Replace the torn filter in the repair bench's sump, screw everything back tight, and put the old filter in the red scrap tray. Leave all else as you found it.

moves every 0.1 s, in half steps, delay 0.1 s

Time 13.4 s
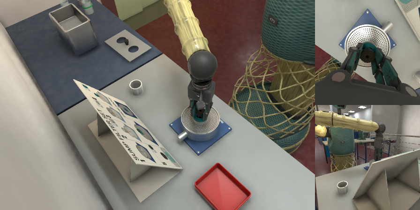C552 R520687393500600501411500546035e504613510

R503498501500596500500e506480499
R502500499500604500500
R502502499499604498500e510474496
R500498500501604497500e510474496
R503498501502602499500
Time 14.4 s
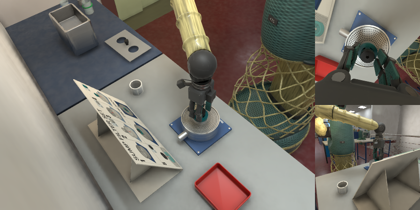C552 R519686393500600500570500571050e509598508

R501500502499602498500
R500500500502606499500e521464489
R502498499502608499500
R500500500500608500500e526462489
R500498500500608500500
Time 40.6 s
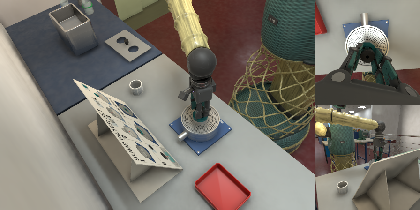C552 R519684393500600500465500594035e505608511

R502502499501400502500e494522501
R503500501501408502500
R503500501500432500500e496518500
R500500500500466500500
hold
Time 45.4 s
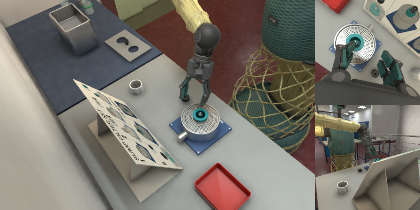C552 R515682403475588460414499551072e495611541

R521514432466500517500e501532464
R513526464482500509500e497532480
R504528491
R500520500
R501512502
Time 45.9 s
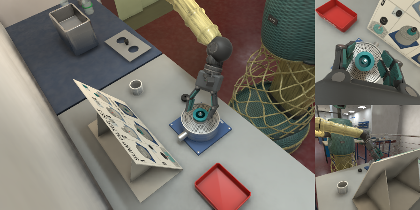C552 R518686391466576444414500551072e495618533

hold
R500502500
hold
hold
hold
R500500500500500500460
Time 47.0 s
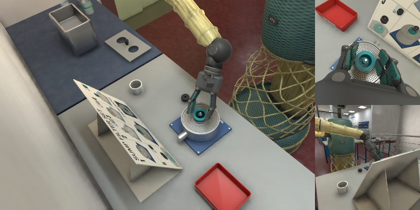C552 R519688391467576444414500551057e495619533

R500444500e504472510
R498422504e506460513
R480422513500504500500e504456526
R445448529500508500500e499470543
R415474546501512502500e494486555
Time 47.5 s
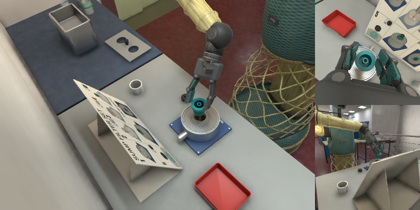C552 R516671393466576444415500553057e496611536

R404490550500514500500e490500560
R404498550500516500500e491504557
R409500550500516500500e493504554
R415516546500516500500e494514546
R432544538500512500500e491530531
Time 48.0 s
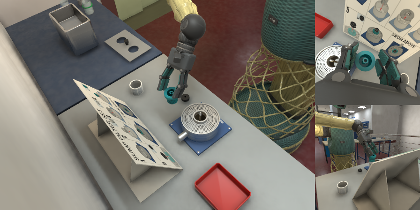C552 R491670407459576449423500564057e494610552

R452574525501508502500e490542518
R472590512e490548504
R489592505e491554496
R497582502498502501500e492548495
R499566503e495536496
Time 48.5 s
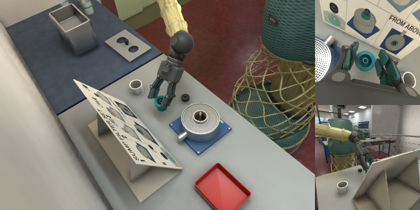C552 R481693412456576452426500568057e491624556

R501542502500500500500e497524499
R500524500e499516494
R502512499
R502506499
R502506499
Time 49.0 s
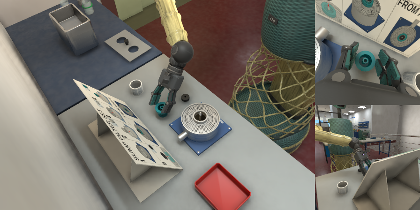C552 R481700412456576452427500568057e491627555

R500502500
hold
hold
R500500500500500500515
hold
hold
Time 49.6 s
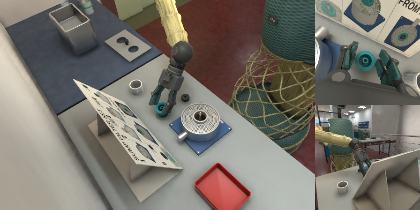C552 R481700412456576452426500568068e491628555

hold
R502490499
R502470499
R505446497e504470502
R515424493500498500500e506462501
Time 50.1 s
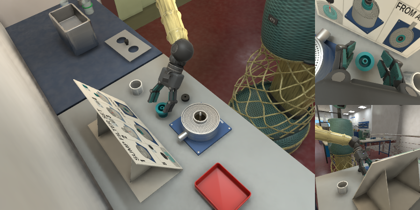C552 R481696412456576452426500568072e491625555

R531420485500496500500e507456493
R556436470500490500500e509460476
R577462457502488499500e508474460
R587484450502486499500e508486448
R591496450500486500500e507496446
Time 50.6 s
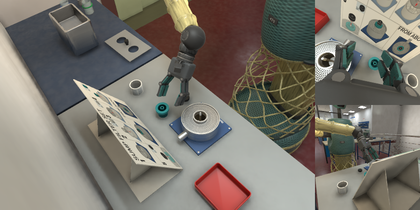C552 R495680404460576449422500562072e493616551

R593502449498484501500e507502444
R586514453498486501500e509504443
R572534460500488500500e506518449
R550546474500492500500e503528460
R521544489e498528482
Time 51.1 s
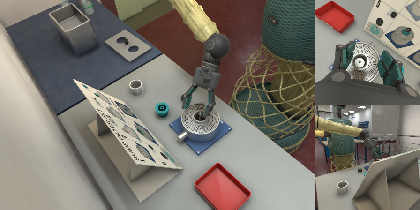C552 R517685392466576444415500552072e495617535

R506532499
R502518499
R502508499
R500504500
hold
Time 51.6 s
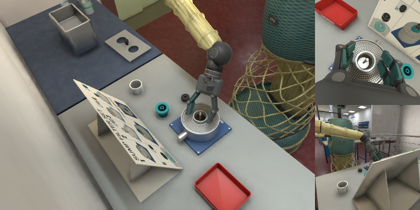C552 R519691391466575444414500551072e495621532

hold
R500500500
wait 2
R500500500500498500460
R500500500500498500460
R500500500500500500460
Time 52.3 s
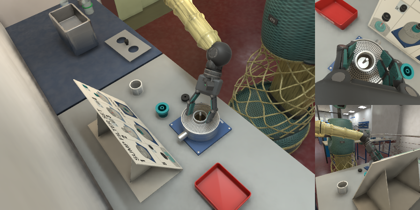C552 R519691391466575443414500551060e495621533

R502500499500500500490
R502490499500500500490
R502470499500500500490e502486503
R508448495e504474502
R526430481500496500500e510460486
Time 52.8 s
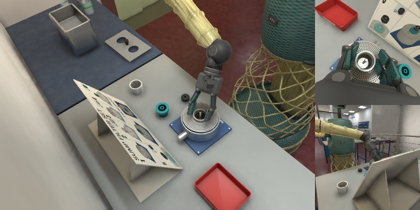C552 R519685391467575443414500551055e495618533

R548436463502492499500e517460463
R569462448502488499500e522474441
R581486438500486500500e523492431
R584496434498486501500e524502426
R585500435498486501500e526506428
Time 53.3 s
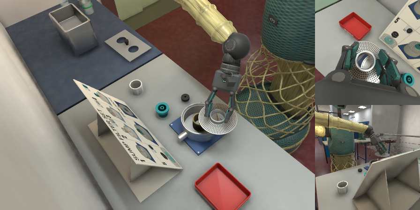C552 R535677378472576441409500543055e500612522

R586502437500484500500e528506428
R577518442500486500500e529514430
R563548454497490499500e521534442
R545576467497492499500e514550454
R527590479e508554467
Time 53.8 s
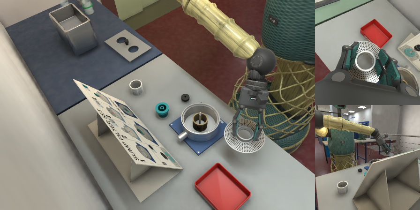C552 R555684363479576438405500532055e507616502

R513590490500496500500e502558480
R507584496e498556489
R503566501e499542494
R501542502e500528496
R501524502
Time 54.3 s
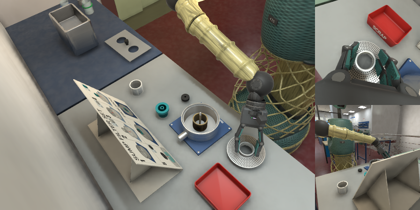C552 R558705361481576437404500529055e508630496

R500514500
R500508500
hold
hold
hold
R500500500500500500517
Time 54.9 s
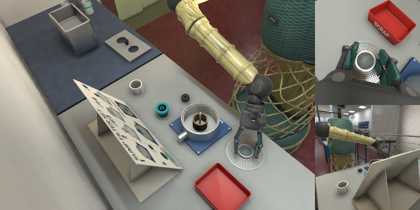C552 R558708361481576437404500529055e508633496

hold
hold
hold
R500498500
R500482500
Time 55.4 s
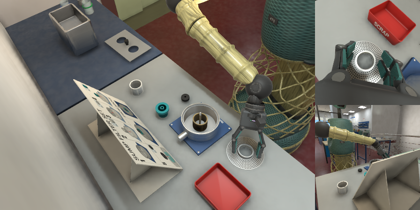C552 R558708361481576437404500529072e508633496

R498462501e499480506
R498436504e497464511
R493420507500502500500e498448515
R479414515500504500500e494440528
R466418526502506499500e488448538
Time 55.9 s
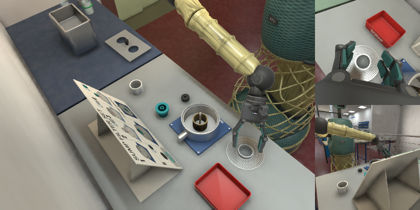C552 R557695361480575437405500530072e508625498

R451432538502508499500e481460552
R436452549502510499500e477468561
R429476556502512499500e475480565
R421488559502514499500e474488568
R419500560502514499500e476496567
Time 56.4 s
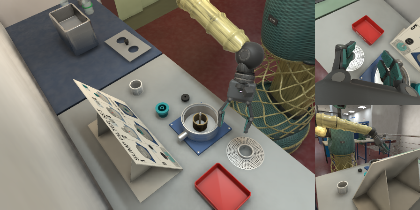C552 R543679373476576440407500538072e502614513

R419508560503514501500e477502566
R424522557503514501500e479510560
R433536551500512500500e480522555
R454554536500508500500e487528532
R476568518e490538514
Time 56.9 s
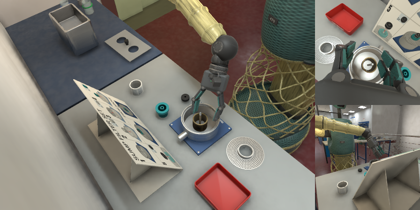C552 R522684389469577444413500549072e496616530

R492560505501502502500e494534499
R498540501e499522494
R501522502e500512496
R501510502e499510498
R502504499
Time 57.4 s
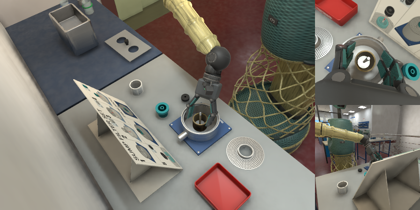C552 R518697391467577445414500551072e495624531

hold
hold
hold
hold
R500500500500500500460
R500500500500500500460
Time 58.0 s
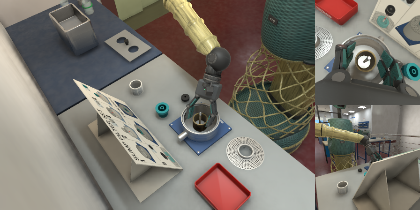C552 R519697391467577445414500551072e494624531

R500500500500500500460
R500500500500500500490
R500498500500500500490
R500480500500500500490
R500458500e504474502
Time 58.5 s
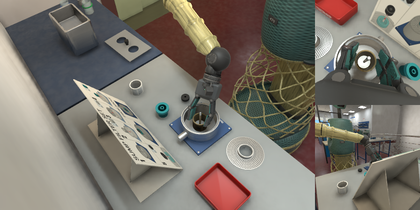C552 R519697391467577445414500551057e494624531

R502432499e504462510
R501414502e506452513
R494408513502502499500e506442525
R486414530502506499500e504446537
R472442557500510500500e498464560
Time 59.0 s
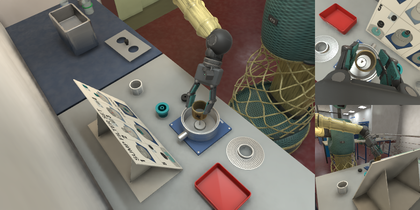C552 R518676393467577446414500552057e496613535

R459476582502514499500e491480581
R453496595502514499500e490496589
R453500598502516499500e492498592
R453502598502516499500e496500592
R452502596502516499500e501498592
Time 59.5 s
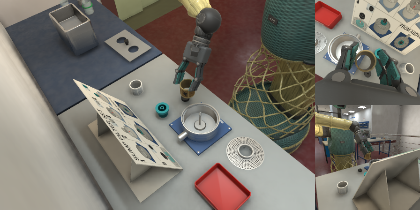C552 R507671416461577450422500562057e494608556

R452502596500516500500e503502592
R452502596501516502500e507502590
R453502595501516502500e509504591
R455504594500516500500e513508589
R461528581500514500500e510518576
